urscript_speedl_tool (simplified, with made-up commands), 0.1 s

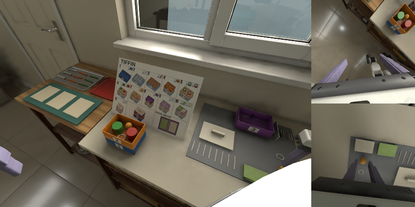R 499 513 203, 0 100 0, -90 0 43, 41. L -348 289 83, 0 100 0, 91 0 41, 128. Base. Head -24 44. Camera 584, 0 70 72, 100 0 0

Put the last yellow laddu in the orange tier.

right: speedl(in_tool([-0.008, 0.001, 0.071, 0.00, 0.00, 0.00]), a=5)
right: rq_move(174)
left: speedl(in_tool([0.000, 0.000, 0.000, 0.00, 0.00, 0.00]), a=5)
left: rq_move(0)
set_base([0.000, 0.000, 0.00])
set_head([0.00, 0.00])
